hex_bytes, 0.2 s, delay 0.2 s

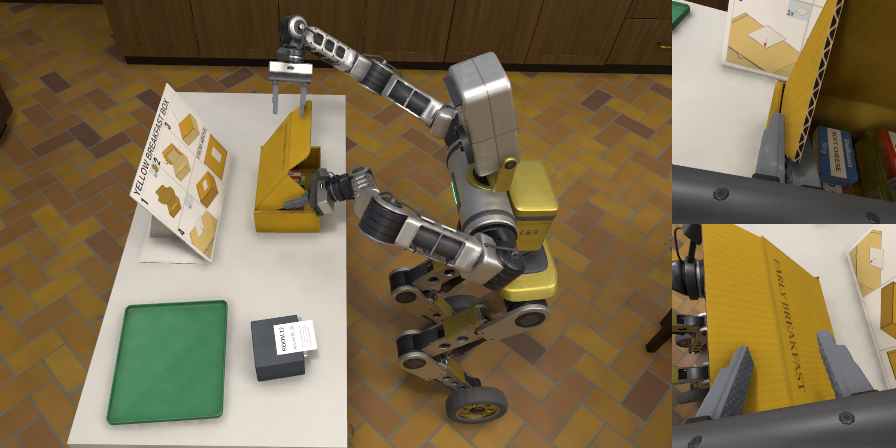R -107 1012 1226, -5 75 -66, -100 -7 0, 57. L -105 1176 1049, -92 40 -1, -1 0 100, 2. Base. Camera 1287, 1 77 64, 100 -2 0

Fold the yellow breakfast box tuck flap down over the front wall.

72E7F38EB80080080079C800800800800800800FD5800800800
